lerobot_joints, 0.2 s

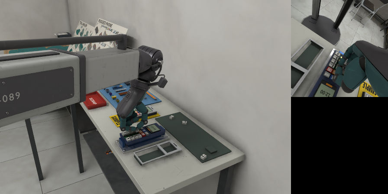R joints -11 83 176 6 -106 -149, 619 110 46, 20 -18 -96, -93 27 -24, 0, tips 18 37 104, 19 56 103, 7 35 83, -9 30 75, -18 31 67. Torso joints 698. Base. Camera 176 -379 479, 63 64 -43, 72 -70 1
{"j1.pos": -11.4, "j2.pos": 82.7, "j3.pos": 175.7, "j4.pos": 6.1, "j5.pos": -105.6, "j6.pos": -149.0, "grip.pos": 0, "thumb_x.pos": 17.6, "thumb_y.pos": 36.7, "thumb_z.pos": 103.8, "index_x.pos": 19.2, "index_y.pos": 56.4, "index_z.pos": 103.2, "middle_x.pos": 6.9, "middle_y.pos": 35.1, "middle_z.pos": 83.0, "ring_x.pos": -8.6, "ring_y.pos": 30.1, "ring_z.pos": 75.1, "little_x.pos": -18.0, "little_y.pos": 31.4, "little_z.pos": 66.9, "t1.pos": 697.5, "forward.pos": 0.0, "left.pos": 0.0, "turn_left.pos": 0.0}

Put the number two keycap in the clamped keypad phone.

{"j1.pos": -11.8, "j2.pos": 82.3, "j3.pos": 176.3, "j4.pos": 5.0, "j5.pos": -105.0, "j6.pos": -147.9, "grip.pos": 0, "thumb_x.pos": 17.6, "thumb_y.pos": 39.2, "thumb_z.pos": 102.8, "index_x.pos": 19.7, "index_y.pos": 53.9, "index_z.pos": 102.2, "middle_x.pos": 6.3, "middle_y.pos": 34.8, "middle_z.pos": 83.2, "ring_x.pos": -8.7, "ring_y.pos": 30.0, "ring_z.pos": 73.8, "little_x.pos": -17.2, "little_y.pos": 32.0, "little_z.pos": 68.0, "t1.pos": 697.5, "forward.pos": 0.1, "left.pos": 0.0, "turn_left.pos": 0.0}
